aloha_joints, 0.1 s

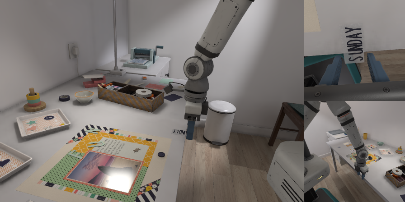R joints -49 40 118 0 23 -26, 364 343 750, 0 -1 -100, 97 -26 0, 45. Torso joints 446. Camera -210 505 1106, 92 -4 -39, -3 -100 4
[-0.848, 0.690, 2.060, -0.008, 0.398, -0.457, 0.41, 0.446]

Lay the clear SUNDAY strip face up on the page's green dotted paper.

[-0.848, 0.690, 2.060, -0.008, 0.398, -0.457, 0.38, 0.446]
